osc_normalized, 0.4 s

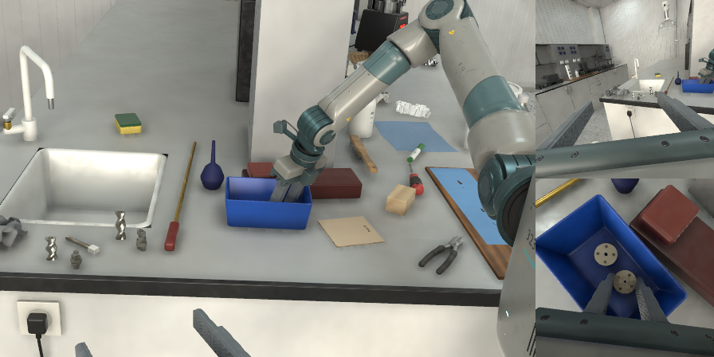R 416 -677 22, 23 -26 -94, -75 -66 0, 42. L 634 99 265, 48 -87 -7, -88 -48 0, 128. Camera 558 683 752, -7 -90 -43, -100 4 7

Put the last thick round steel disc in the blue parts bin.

[0.000, 0.002, 0.006, 0.000, 0.000, 0.000, 0.09, 0.000, 0.000, 0.000, 0.000, 0.000, 0.000, -1.00]
